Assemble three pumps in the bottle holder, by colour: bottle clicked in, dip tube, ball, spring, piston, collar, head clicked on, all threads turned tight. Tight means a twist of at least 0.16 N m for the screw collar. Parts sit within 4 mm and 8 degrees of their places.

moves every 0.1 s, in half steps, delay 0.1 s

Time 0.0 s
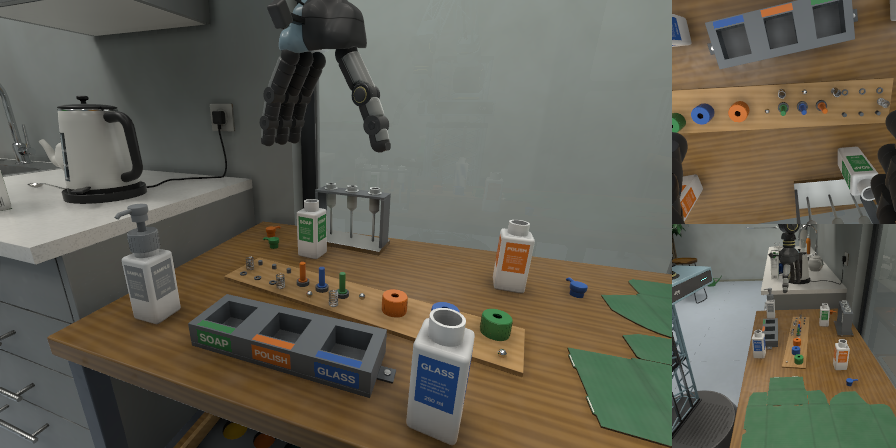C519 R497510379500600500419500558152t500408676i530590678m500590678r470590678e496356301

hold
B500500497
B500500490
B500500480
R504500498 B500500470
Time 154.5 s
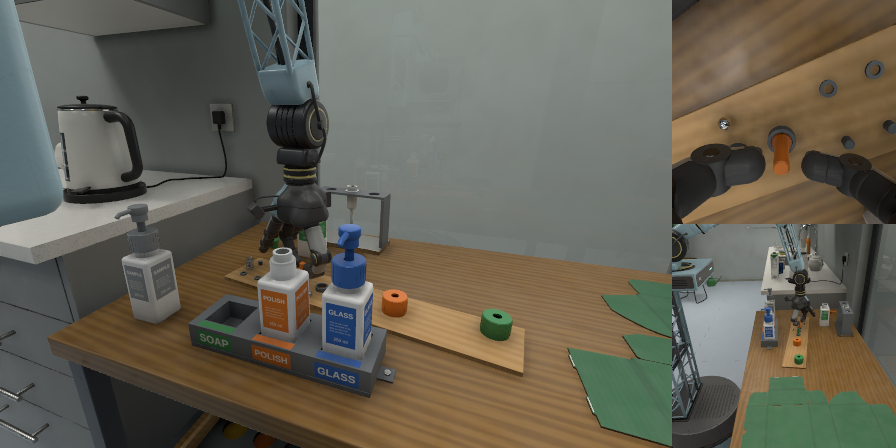C519 R484577401500600500443500582026t500474657i530623659m500523660r470624657e465401361

hold
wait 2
R500500500t500503500i500502498m500497500
Rt500505500m500495500
R500502500
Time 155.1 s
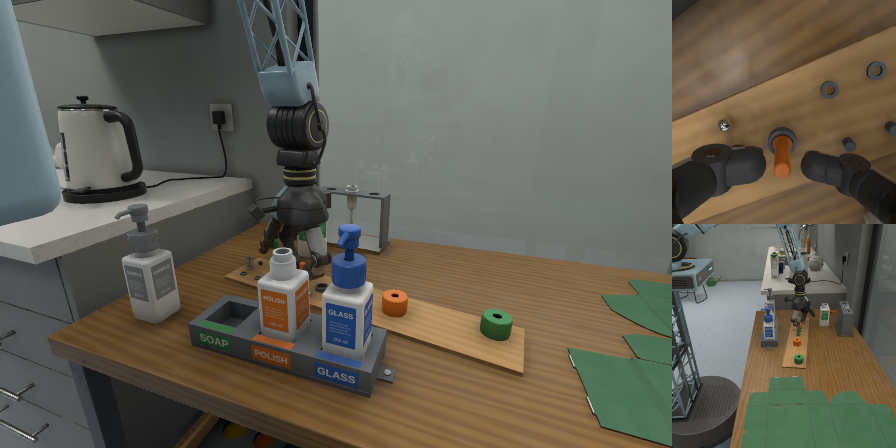C519 R484578401500600500443500582023t500475657i530622659m500522660r470624657e465401361

Rt500504500m500495500
Rt500503500m500495500
Rt500503500m500495500
Rt500503500m500495500
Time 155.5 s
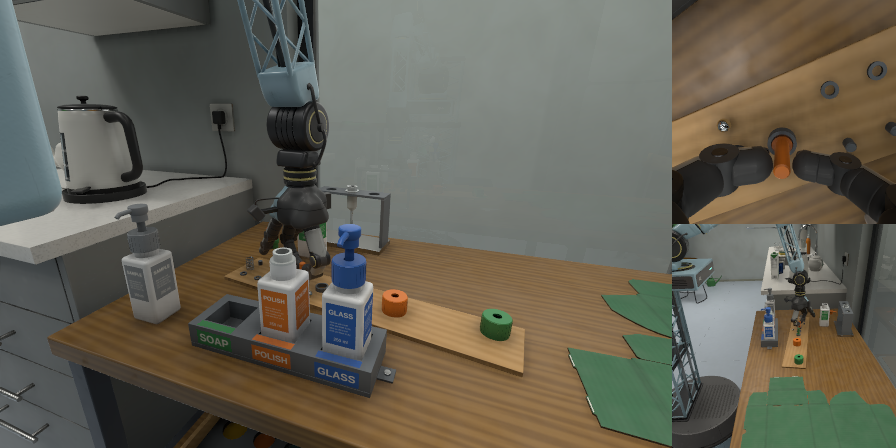C519 R484578401500600500443500582013t500480658i530621660m500516660r470624657e465401361

R500494500t500504500m500495500
R500468498t500500499m500499499
R501438492t500502498i500501499m500496497r500497502
R501406476499500504500t500504497i500497503m500492495r500493506
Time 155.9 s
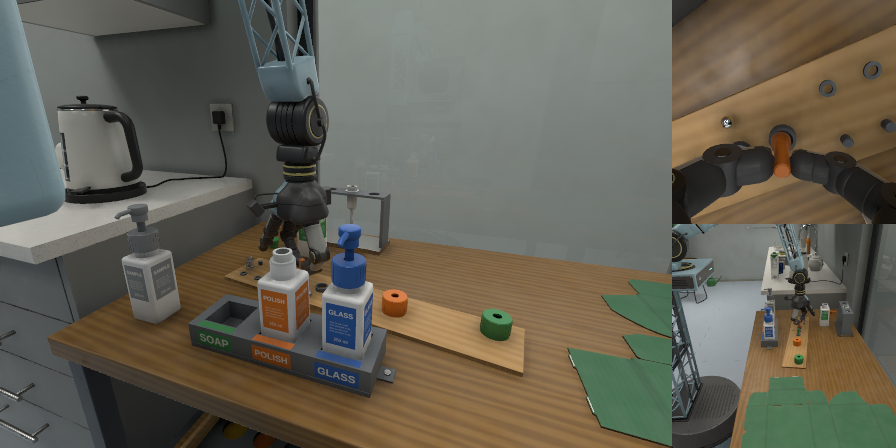C519 R484572401500600500443500582009t500481658i530621660m500513660r470623658e464396358

R501390460495502511500i500493506r500493506
R503384449496502513500t500506498i500492506m500491496r500492506e516404425
R503384445494500513500i500492506r500492506
R499394432494500513500i500493505r500492506
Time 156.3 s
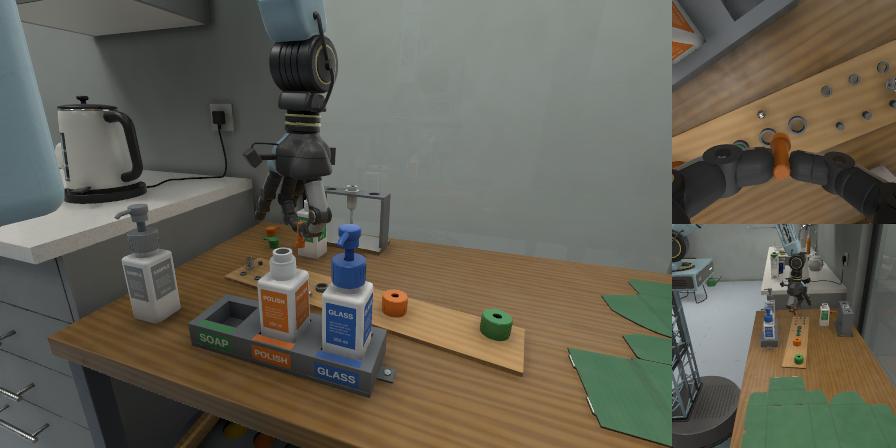C519 R485552392494600499444497583007t500482657i530614666m500512659r470615665e467382347

R501410417494500513500i500494504r500492505
R502438395492502513500m500491495r500492505
R500466383492502513500i500497502r500493504
R499488385494502513500i500497502r500493504
